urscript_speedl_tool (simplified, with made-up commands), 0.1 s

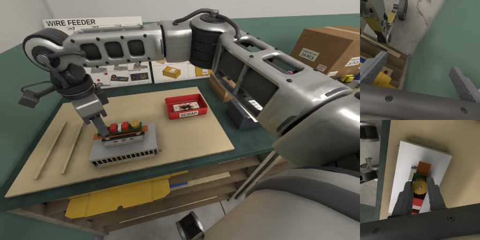R -226 290 259, 0 100 0, -67 0 74, 24. L -313 163 -289, 0 100 0, -86 0 -51, 110. Base. Head -30 45. Camera 409, 0 70 71, 100 0 0

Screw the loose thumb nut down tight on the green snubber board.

right: speedl(in_tool([0.007, -0.007, 0.010, 0.00, 0.00, 0.00]), a=5)
right: rq_move(254)
left: speedl(in_tool([0.000, 0.000, 0.000, 0.00, 0.00, 0.00]), a=5)
left: rq_move(0)
set_base([0.000, 0.000, 0.00])
set_head([0.00, 0.00])
